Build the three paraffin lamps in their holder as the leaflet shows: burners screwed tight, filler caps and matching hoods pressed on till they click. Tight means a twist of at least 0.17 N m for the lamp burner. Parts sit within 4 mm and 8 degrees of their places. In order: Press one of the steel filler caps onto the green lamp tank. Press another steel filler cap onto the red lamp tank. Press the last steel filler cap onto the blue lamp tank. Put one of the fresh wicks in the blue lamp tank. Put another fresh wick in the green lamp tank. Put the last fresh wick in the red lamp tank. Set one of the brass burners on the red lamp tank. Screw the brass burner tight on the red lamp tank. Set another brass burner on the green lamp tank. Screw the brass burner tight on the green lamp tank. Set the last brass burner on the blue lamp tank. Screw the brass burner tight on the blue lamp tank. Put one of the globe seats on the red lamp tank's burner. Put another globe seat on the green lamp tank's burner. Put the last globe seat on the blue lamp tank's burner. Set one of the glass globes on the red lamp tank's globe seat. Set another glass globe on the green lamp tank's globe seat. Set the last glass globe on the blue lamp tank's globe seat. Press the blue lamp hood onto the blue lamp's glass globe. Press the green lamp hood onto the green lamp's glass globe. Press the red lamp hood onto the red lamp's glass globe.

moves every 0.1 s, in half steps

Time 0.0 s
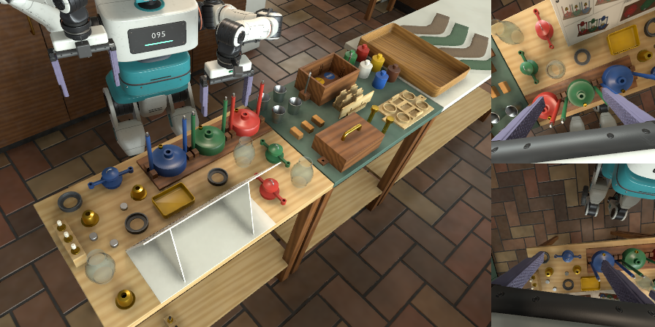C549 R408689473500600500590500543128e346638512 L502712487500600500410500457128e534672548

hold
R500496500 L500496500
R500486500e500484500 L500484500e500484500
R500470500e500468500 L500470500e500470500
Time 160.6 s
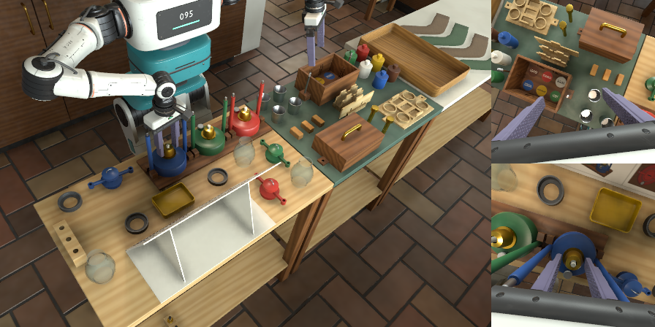C549 R458747471500600500440500420052e392657442 L586710568524597491464500407128e558668645

R499500498500396500500
R500498500500394500500
R500500500501396502500
R500502500500396500500e504494501
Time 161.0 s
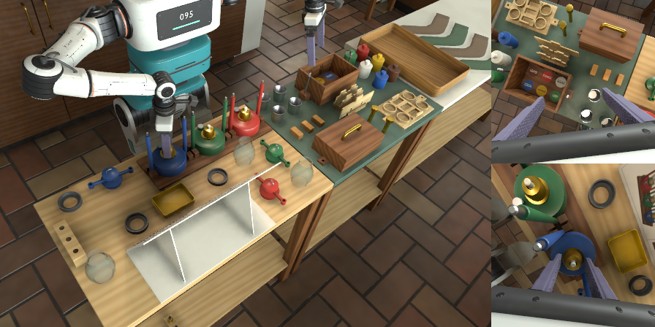C549 R458747471500600500515500401052e393657442 L586710568524597491464500407128e558668644

R500500500500396500500
R500498500500396500500
R500500500500396500500e503496501
R500500500500396500500
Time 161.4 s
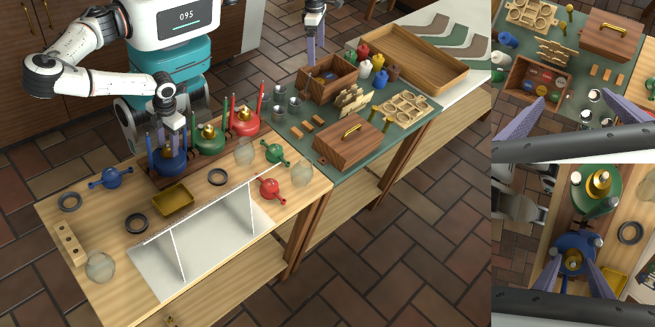C549 R458747471500600500582500442052e393655442 L586710568524597491464500407128e558668644

R500500500500394500500
R500500500500394500500e500496500
R500500500500396500500
R500500500500396500500
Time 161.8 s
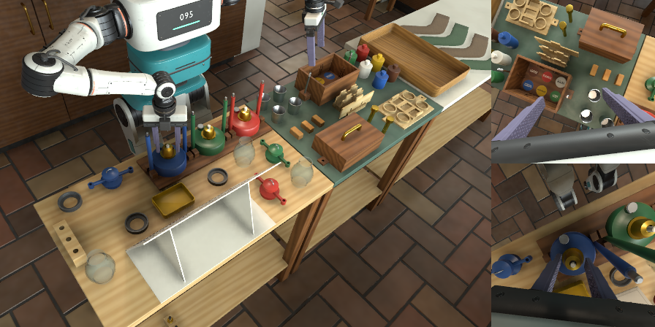C549 R458747471500600500598500520052e393655442 L586710568524597491464500407128e558668644

R500500500500396500500e507494502
R500500500500396500500
R500500500500396500500
R499500498498420501482
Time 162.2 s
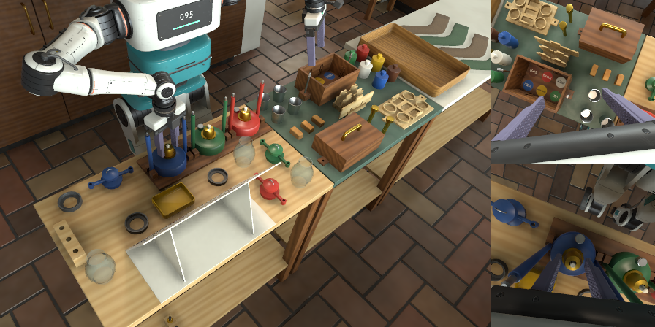C549 R458747471500600500554499584052e393654442 L586710568524597491464500407128e558668644

R499500498498462501500
hold
hold
hold
hold
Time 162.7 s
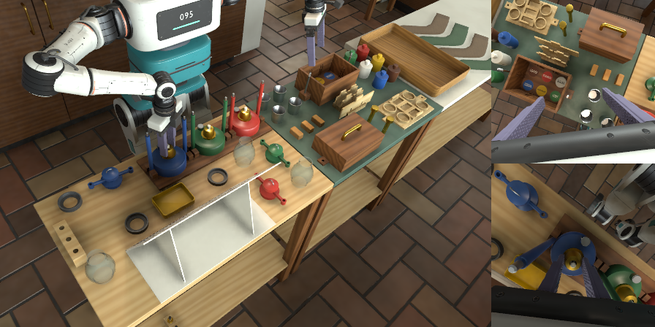C549 R458747471500600500539500592039e393654442 L586710568524597491464500407128e558668644

R500500500500524500494
R500500500500568500500e500496500
R500500500500598500500
R500500500500606500500
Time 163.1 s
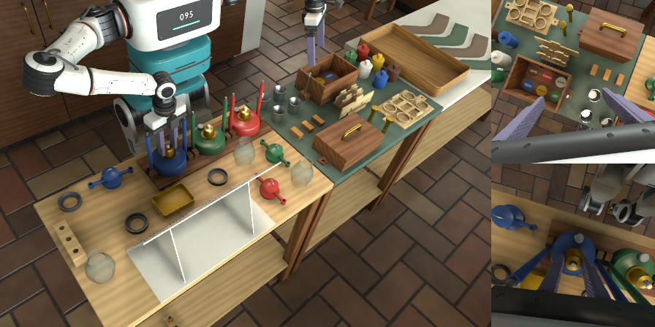C549 R458747471500600500575500566039e393654442 L586710568524597491464500407128e558668644

R502500499500608500500e502502499
R500500500500608500500
R500500500499608498500
R500500500500608500500e496500499
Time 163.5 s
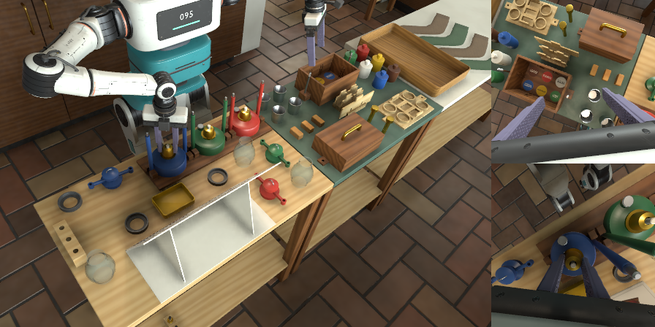C549 R458747471500600500599500489038e393655442 L586710568524597491464500407128e558668644

R500500500500608500500
R500500500500608500500
R500500500500608500500e500502500
R500500500500606500500
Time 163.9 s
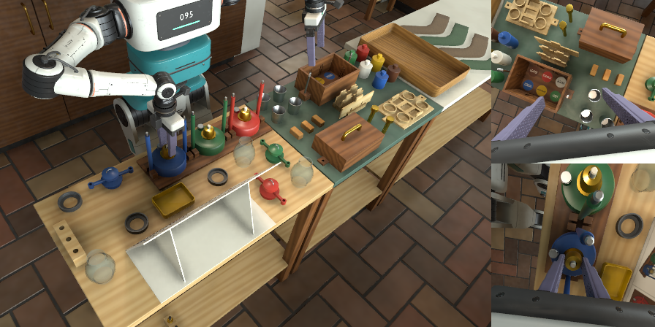C549 R458747471500600500559500419038e393656442 L586710568524597491464500407128e558668644

R500500500500606500500
R500500500500608500500e503502501
R500500500500608500500
R500500500500608500500
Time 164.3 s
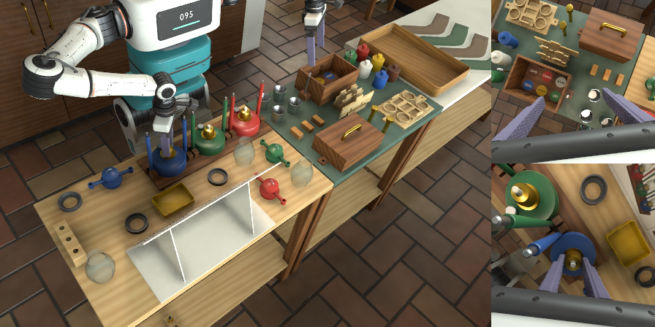C549 R458747471500600500481500402038e392656442 L586710568524597491464500407128e558668644

R500500500500608500500e500502500
R500500500500608500500
R501500502500608500500
R501500502500608500500e500502500
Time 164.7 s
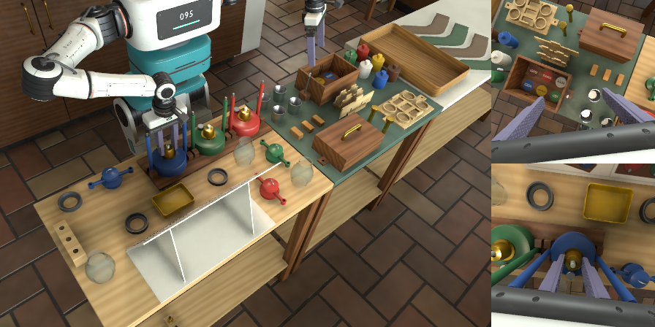C549 R458747471500600500415500448038e392658442 L586710568524597491464500407128e558668645

R500500500500606500500
R500500500500606500500
R500500500500608500500e504502501
R500500500500608500500
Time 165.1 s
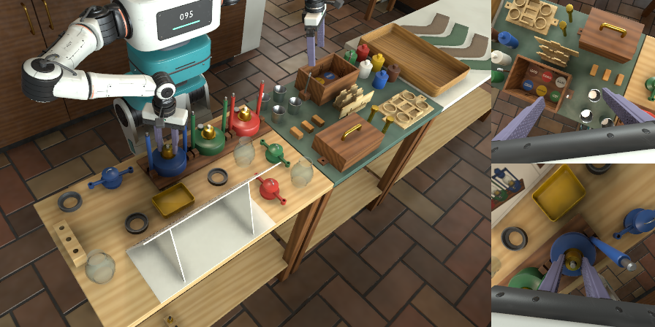C549 R458747471500600500404500527038e392658442 L586710568524597491464500407128e558668644

R500500500500586500500
R500500500500546500500
R500500500500520500500
R500500500500512500500
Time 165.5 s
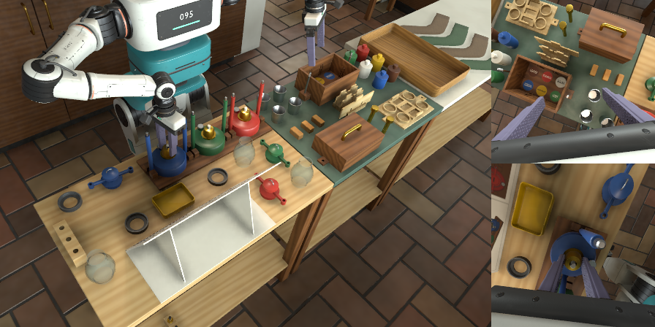C549 R458747471500600500424500564038e392659442 L586710568524597491464500407128e558668644

R500500500500510500500
R500500500500510500500
R500500500500510500500
R500500500500512500500
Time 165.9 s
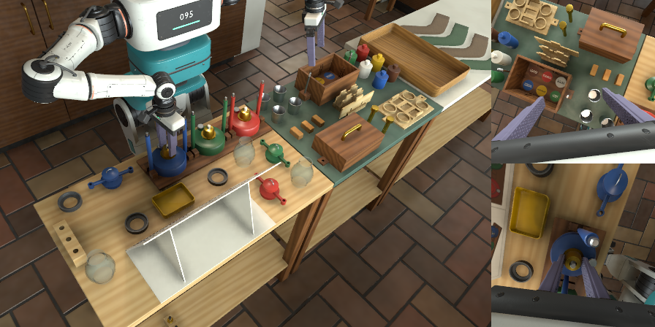C549 R458747471500600500429500570038e391659442 L586710568524597491464500407128e558668644

R500500500500512500500
R500500500500510500500
R500500500500510500500
R500500500500512500500e504494501
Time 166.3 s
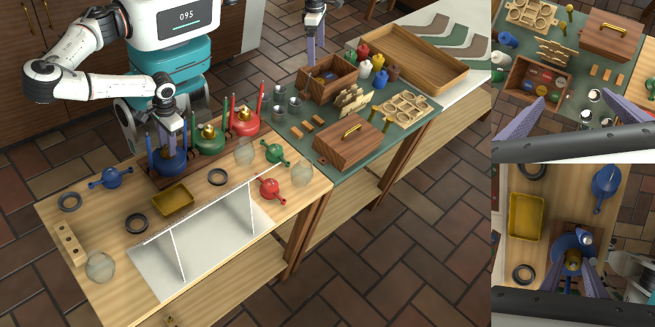C549 R458747471500600500435500576038e391659442 L586710568524597491464500407128e558668644

R500500500500512500500
R506500504502508499500e502522499
R510500511502504499500e495572497 Le498502501
R506500506502508499500e487606504
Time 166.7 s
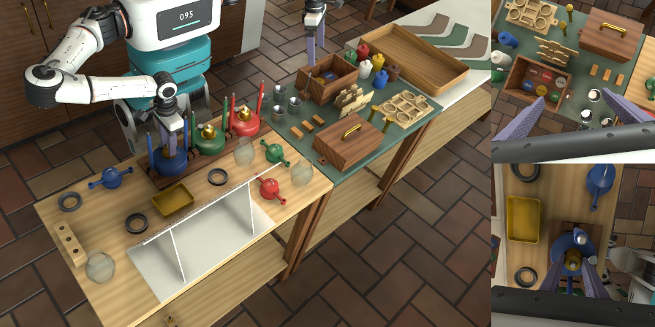C549 R458747472499600499440500580038e392666442 L586710568524597491464500407128e558668645

R500502500501512497500e476622516
R504500499499510498500e488620523
R506500500499510498500e500618532
R499502498501514497500e499616542
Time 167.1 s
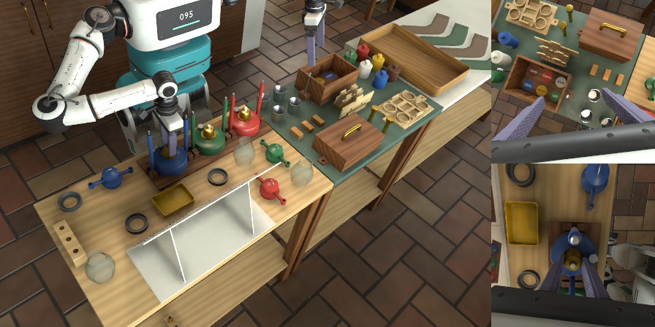C549 R459747472499600499447500585038e390692446 L586710568524597491464500407128e558668645

R495502497501512497500e495578535
R495502497
hold
hold
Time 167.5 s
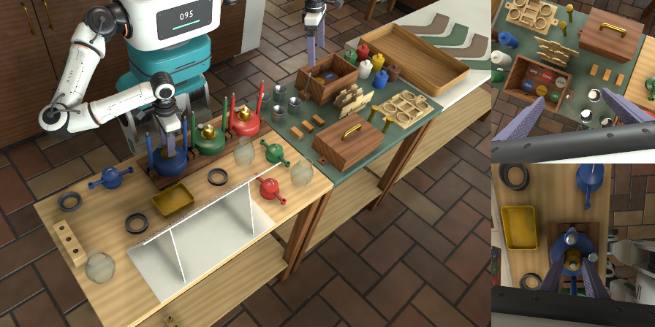C549 R458748471500600500451500587038e388701451 L586710568524597491464500407128e558668645

R499500498500500500514
hold
hold
R500500500
